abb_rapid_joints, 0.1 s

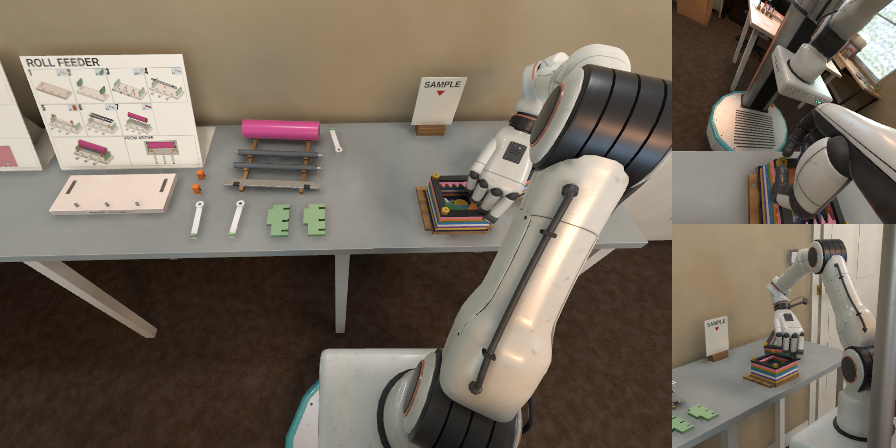R joints 26 35 83 -39 123 142, 493 -215 859, 1 1 -100, -86 52 0, 7, tips 25 46 154, 25 86 156, 9 62 94, -14 60 83, -32 58 75. Torso joints 417. Base. Head 0 54. Camera 14 155 1473, 58 0 -81, 0 -100 0
MoveAbsJ [25.6,34.6,82.8,-39.1,123.2,141.9], vmax, fine, tool0;
g_MoveTo 6.7;
Set_thumb [24.5,46.4,154.2];
Set_index [25.1,86.4,156.0];
Set_middle [9.4,62.4,93.5];
Set_ring [-14.0,59.9,83.0];
Set_little [-31.5,57.7,75.4];
Set_torso [416.5];
Set_base [0.0,0.0,0.0];
Set_head [-0.1,54.4];

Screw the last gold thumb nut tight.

MoveAbsJ [20.1,32.1,86.7,-49.5,119.6,125.8], vmax, fine, tool0;
g_MoveTo 6.6;
Set_thumb [24.6,46.1,154.7];
Set_index [24.8,86.0,155.9];
Set_middle [8.9,61.8,102.0];
Set_ring [-14.0,57.6,87.3];
Set_little [-30.6,55.8,78.7];
Set_base [0.1,-0.1,0.0];
